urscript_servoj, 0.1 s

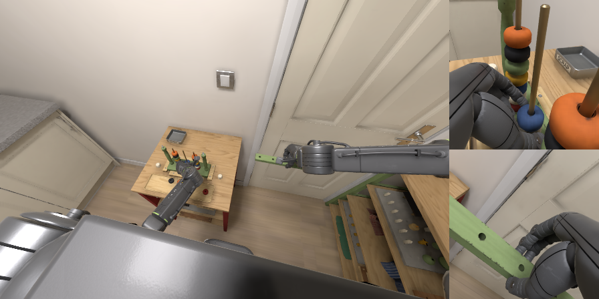R joints 103 46 -128 129 37 -65 103, 459 -154 1097, 0 0 -100, 100 -2 0, 23, tips 12 22 104, 20 57 105, 6 58 105, -8 36 47, -18 35 43. L joints -2 12 -16 85 -44 -62 140, 493 301 877, 68 1 -73, 1 -100 0, 22, tips 13 -15 104, 12 -63 105, 5 -36 62, -8 -34 55, -18 -33 50. Torso joints 920. Base. Head 12 54. Camera 125 15 1581, 57 12 -81, 21 -98 0
servoj([1.7958, 0.7999, -2.2309, 2.2482, 0.6447, -1.1261, 1.7986]) # right
rq_move(182) # right
set_thumb([0.012, 0.022, 0.104]) # right
set_index([0.020, 0.057, 0.105]) # right
set_middle([0.006, 0.058, 0.105]) # right
set_ring([-0.008, 0.036, 0.047]) # right
set_little([-0.018, 0.035, 0.043]) # right
servoj([-0.0312, 0.2135, -0.2755, 1.4767, -0.7610, -1.0810, 2.4384]) # left
rq_move(186) # left
set_thumb([0.013, -0.015, 0.104]) # left
set_index([0.012, -0.063, 0.105]) # left
set_middle([0.005, -0.036, 0.062]) # left
set_ring([-0.008, -0.034, 0.055]) # left
set_little([-0.018, -0.033, 0.050]) # left
set_torso([0.920])
set_base([0.000, 0.000, 0.0000])
set_head([0.2098, 0.9437])

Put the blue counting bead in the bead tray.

rq_move(228) # right
set_thumb([0.014, 0.037, 0.100]) # right
set_index([0.019, 0.049, 0.103]) # right
set_middle([0.005, 0.050, 0.103]) # right
rq_move(209) # left
set_thumb([0.013, -0.020, 0.104]) # left
set_index([0.012, -0.059, 0.105]) # left
set_ring([-0.008, -0.034, 0.056]) # left
set_little([-0.017, -0.033, 0.049]) # left
set_base([0.000, 0.000, 0.0001])
